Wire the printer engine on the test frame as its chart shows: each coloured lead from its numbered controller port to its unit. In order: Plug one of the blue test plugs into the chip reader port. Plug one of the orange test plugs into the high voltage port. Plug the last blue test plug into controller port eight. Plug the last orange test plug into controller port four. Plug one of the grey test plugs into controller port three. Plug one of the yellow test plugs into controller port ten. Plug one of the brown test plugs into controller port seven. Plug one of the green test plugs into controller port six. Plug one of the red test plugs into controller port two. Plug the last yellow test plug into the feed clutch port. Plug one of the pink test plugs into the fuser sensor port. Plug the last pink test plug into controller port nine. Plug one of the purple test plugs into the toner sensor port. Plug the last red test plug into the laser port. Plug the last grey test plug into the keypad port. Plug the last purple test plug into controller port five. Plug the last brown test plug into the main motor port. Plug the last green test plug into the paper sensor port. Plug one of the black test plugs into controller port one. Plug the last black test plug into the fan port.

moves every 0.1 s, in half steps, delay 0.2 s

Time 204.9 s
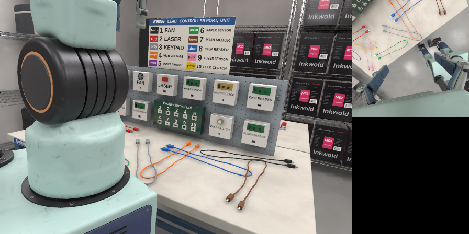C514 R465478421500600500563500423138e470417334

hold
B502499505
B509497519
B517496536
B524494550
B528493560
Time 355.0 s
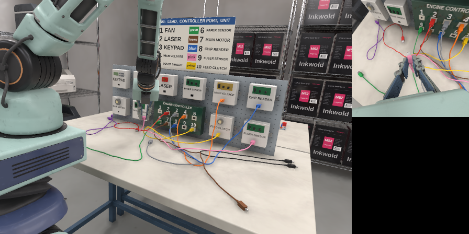C514 R476558481498578562600501503015e474436381

R573528513499550498500e455490599
R568534532497548497500e469510606
R563540556497544497500e472524617
R557538571497534497500
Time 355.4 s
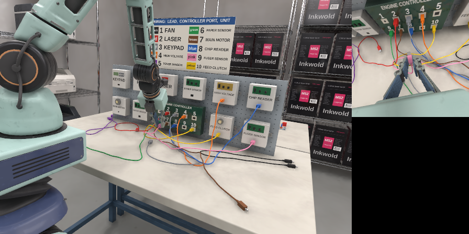C514 R493565483521578559594501465015e464433402

R549532575
R541524560
R533514537502500501500
R522504517502500501500
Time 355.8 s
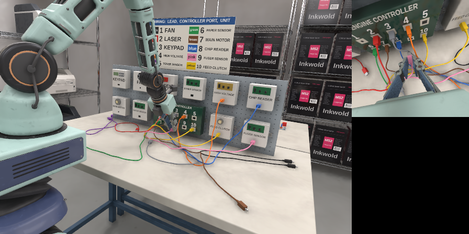C514 R504571497531578554587499451015e463440419

R513500504
R506502500
hold
hold
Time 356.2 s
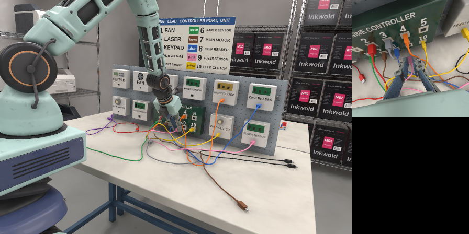C514 R508572499531578554587500451015e466442419

hold
R512498508
R523496515
R521496514
R513498512
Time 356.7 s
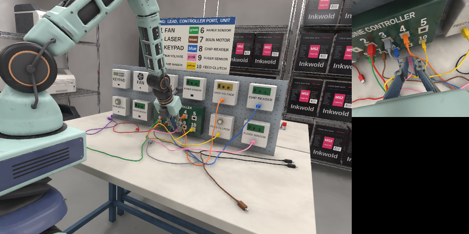C514 R510572500531578554587500451015e467443420

R507500510
R505502510
R507500510
R507500510
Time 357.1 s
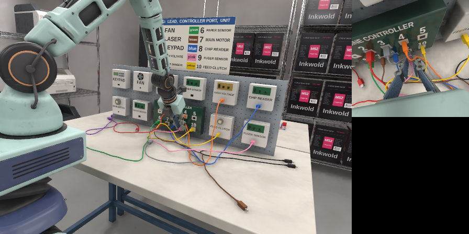C514 R512571502531578554587500451015e467444421

R507500512
R508500515
R511500520
R515500521
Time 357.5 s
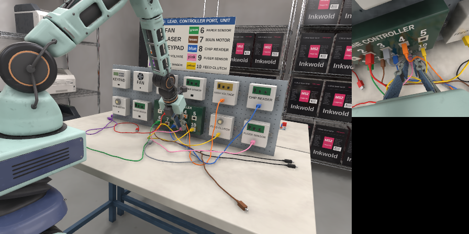C514 R513571504530578554587500451015e468445421

R514500523
R514498523
hold
hold
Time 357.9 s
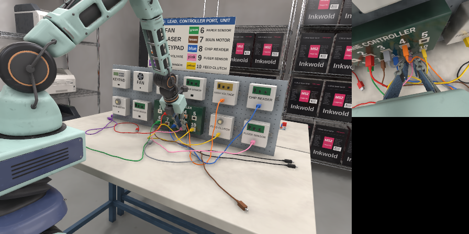C514 R513571505530579553587500451015e467446423

R512500516
R509498513
R508498509
R506498508
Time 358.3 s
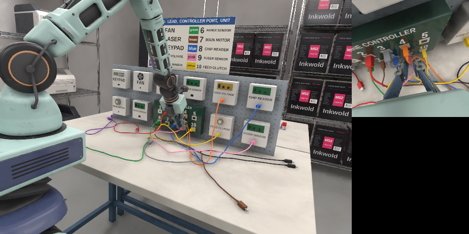C514 R513572505530579553587500451015e467445422

hold
R506498508
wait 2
R497498495
R489500486503502497500
R479500477502502499500
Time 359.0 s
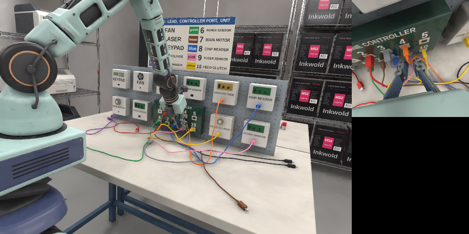C514 R513572505530579554587500451015e468445422

R474502474502502501500
R483502487
R491502495
R496500499500500500500
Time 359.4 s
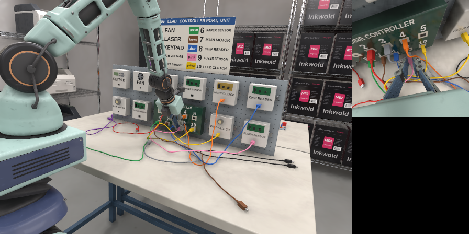C514 R509572500532577555586500450015e466443421

hold
hold
R508498500493498504500
R515496504488498507500
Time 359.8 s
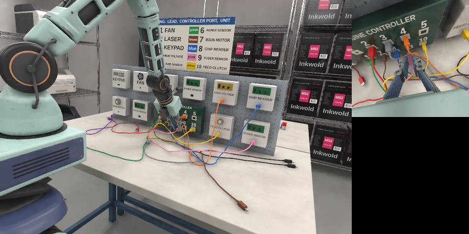C514 R509572500532577555586500450015e466443421

R514496508491498504500
R509498511
R507500510
R506500508
